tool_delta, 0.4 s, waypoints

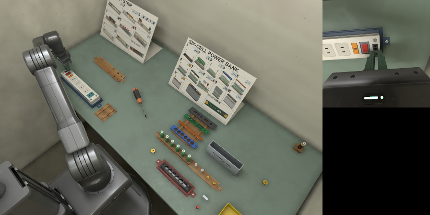R -559 1067 972, 0 100 0, -73 0 69, 8. Base. Camera 1944, 1 84 54, 100 -1 0

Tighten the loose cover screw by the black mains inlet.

R501499517500501545492 B500500500
